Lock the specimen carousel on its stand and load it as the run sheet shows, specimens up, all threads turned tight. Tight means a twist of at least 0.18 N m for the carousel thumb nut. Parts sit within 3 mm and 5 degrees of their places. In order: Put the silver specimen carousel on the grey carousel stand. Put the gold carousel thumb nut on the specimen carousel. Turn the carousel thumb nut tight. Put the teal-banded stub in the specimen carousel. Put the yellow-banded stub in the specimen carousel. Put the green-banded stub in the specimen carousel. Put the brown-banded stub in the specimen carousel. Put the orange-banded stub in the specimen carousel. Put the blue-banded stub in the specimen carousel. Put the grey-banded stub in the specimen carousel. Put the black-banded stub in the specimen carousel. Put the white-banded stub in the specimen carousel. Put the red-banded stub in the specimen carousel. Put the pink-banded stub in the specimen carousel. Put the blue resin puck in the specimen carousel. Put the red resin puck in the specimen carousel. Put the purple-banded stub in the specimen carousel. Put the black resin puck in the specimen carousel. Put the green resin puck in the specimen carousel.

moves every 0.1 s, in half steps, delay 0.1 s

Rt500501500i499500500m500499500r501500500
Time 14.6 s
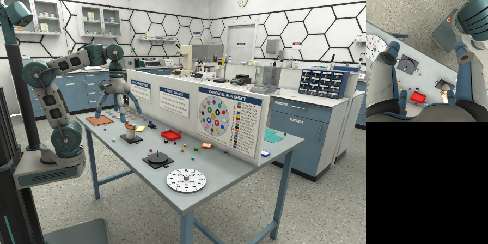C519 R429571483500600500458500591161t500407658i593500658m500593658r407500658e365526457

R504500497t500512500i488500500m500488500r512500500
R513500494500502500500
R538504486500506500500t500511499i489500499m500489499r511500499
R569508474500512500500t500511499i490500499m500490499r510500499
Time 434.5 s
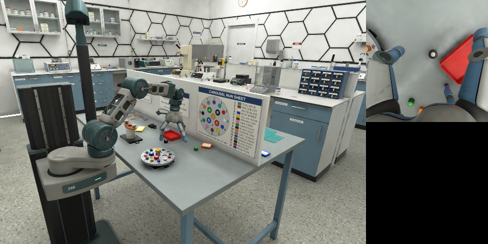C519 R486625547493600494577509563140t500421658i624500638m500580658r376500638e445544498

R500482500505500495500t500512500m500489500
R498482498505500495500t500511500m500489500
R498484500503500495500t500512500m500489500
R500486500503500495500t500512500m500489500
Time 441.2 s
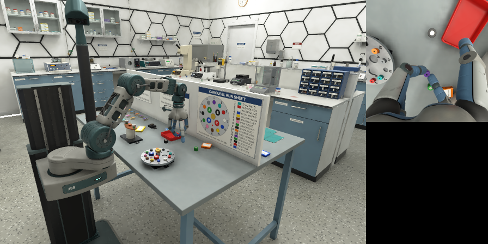C519 R494617534501600500596499529010t500486658i601500654m500515658r401500655e444539488

R453502378498506502500i497500501
R460516393498506502500
R468530416
R480532451
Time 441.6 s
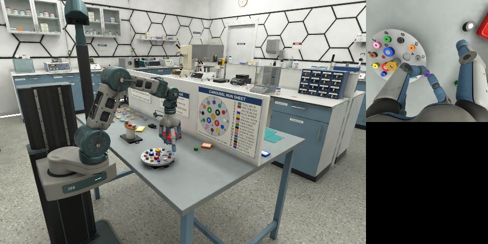C519 R485619513501600500597499525010t500486658i598500655m500515658r402500656e433530468

R490528479498502500500
R497516494
hold
hold
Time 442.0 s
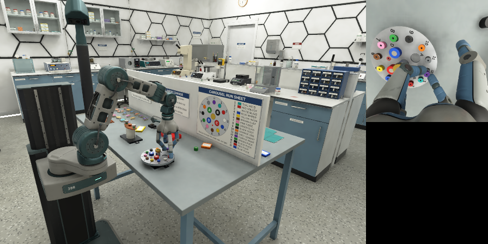C519 R482624506500600499597500524010t500486658i597500655m500515658r402500656e432530464

hold
hold
R500500500
R500504500
R500506502
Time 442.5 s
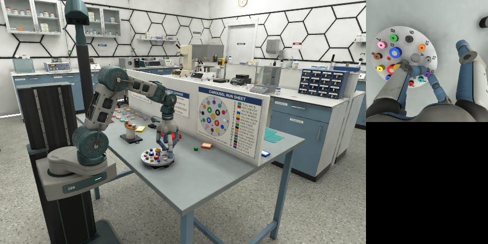C519 R482624506500600499597500524010t500486658i597500655m500515658r402500656e432530464

R500508502
R500508500
R500510500
R500510500
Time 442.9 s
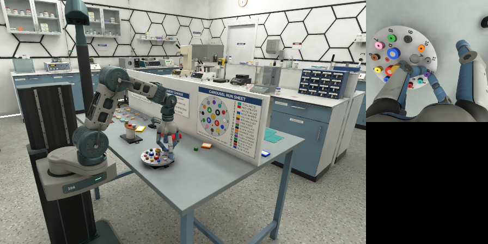C519 R483626506500600499597500524010t500486658i597500655m500515658r402500656e432530465

R500508500
R500500500
hold
hold
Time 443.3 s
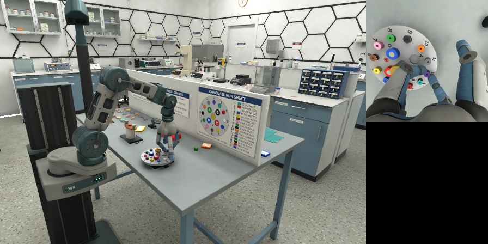C519 R483627506500600499597500524010t500486657i597500655m500515657r402500656e433530465

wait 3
Rt500504498m500493497
Rt500501499m500498499
Rt500499500m500501500
Rt500497500m500504500
Rt500496500m500505500
hold
Rt500497500i503500498r497500498
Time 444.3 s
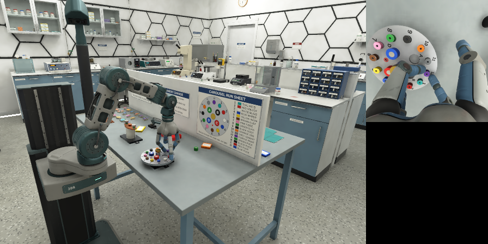C519 R483627506500600499597500524018t500482657i597500655m500519657r402500656e432530465

Rt500497500
Rt500498500i503500499
hold
Rm500501500r499500500
Rt500501500
hold
R500498500
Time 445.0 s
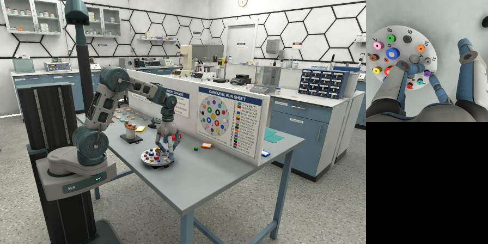C519 R483627506500600499597500524022t500480657i601500654m500521657r399500654e432530465

R500490500
R500478500i506500496m500499500r494500496
R500464502500502500500i514500492r486500491
R499458506500508500500i514500491r484500489
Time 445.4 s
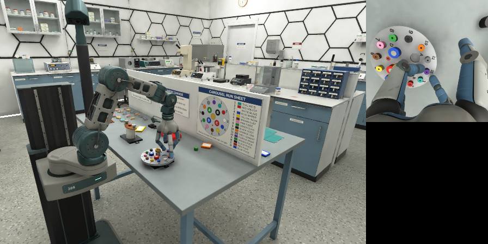C519 R483624506500600499597500523021t500480657i604500652m500521657r396500652e432530464

R494470523500524500500i513500491r485500489
R491486542500544500500i511500492r490500492
R486496565500566502500i508500493r495500496
R483498580500582500500r497500497
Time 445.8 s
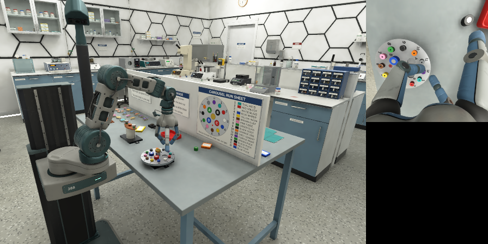C519 R481618512500600499600500500021t500480657i620500641m500520657r379500641e431529466

R480500586500588500500i502500498r497500498
R480500588502590500500
R480500588502592500500
R482500586500590500500
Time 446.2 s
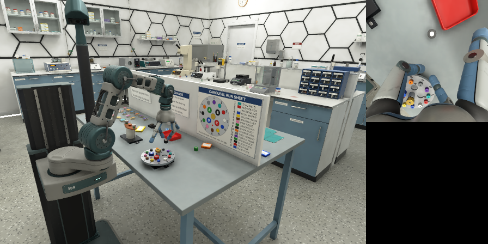C519 R478618528499600500585500447021t500480657i623500639m500520657r376500638e433530478

R482500576500580500500
R486500561502564500500
R490498538502542500500
R495498519502522500500
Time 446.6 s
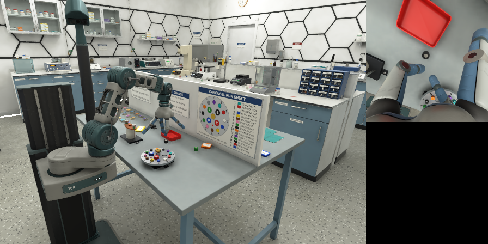C519 R474618546499600500538500407021t500480657i624500639m500520657r376500638e433532489

R499500506
hold
hold
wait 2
R503506506498500498500t500493500m500507500
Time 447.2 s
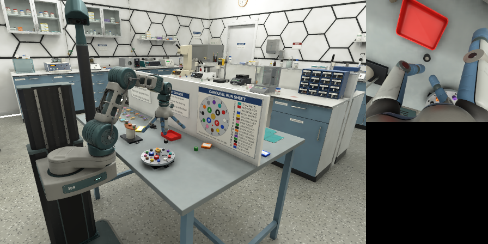C519 R474618547499600501532501405021t500480657i624500639m500520657r376500638e433533491

R506514513
R508532523
R510550523
R507560515
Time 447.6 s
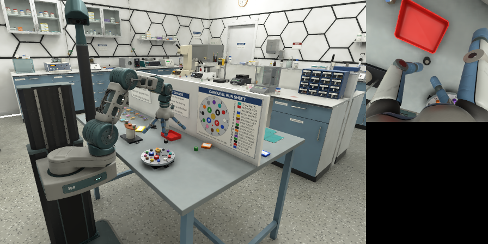C519 R475621550500600500532500405033t500474657i624500639m500526657r376500638e435534494

R503556506
R500540498
R500522498
hold
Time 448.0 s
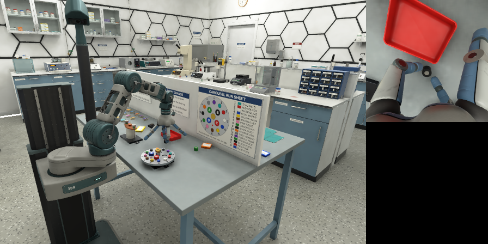C519 R476633552500600500532500405035t500473657i624500639m500527657r376500638e437538499

hold
hold
Rt500510500m500490500
Rt500503499m500495498r501500501
